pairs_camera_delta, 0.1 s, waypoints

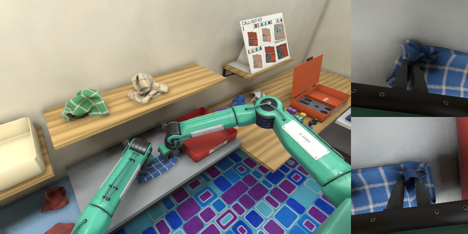R -36 198 967, -15 63 76, 81 -36 46, 20. L -163 254 891, -14 64 75, 80 -37 46, 8. Base. Camera 1605, -1 -79 -61

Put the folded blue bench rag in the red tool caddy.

R: position x=+3 y=-2 z=+2 rotation rx=+0.4 ry=+0.2 rz=-0.1 grip=+6 | L: position x=+0 y=+0 z=+0 rotation rx=+0.1 ry=+0.1 rz=+0.1 grip=-4 | base forward=+0 left=+0 turn_left=+0.0
